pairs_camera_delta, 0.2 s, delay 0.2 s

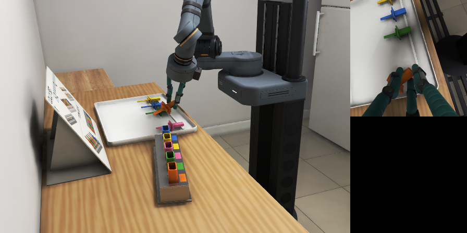R -4 -56 1373, -15 69 71, 72 -42 56, 25. Base. Camera 568, -4 -93 -37

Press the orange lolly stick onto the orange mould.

position x=+0 y=-2 z=-63 rotation rx=+12.2 ry=-13.5 rz=-2.5 grip=-25 | base forward=+0 left=+0 turn_left=+0.0
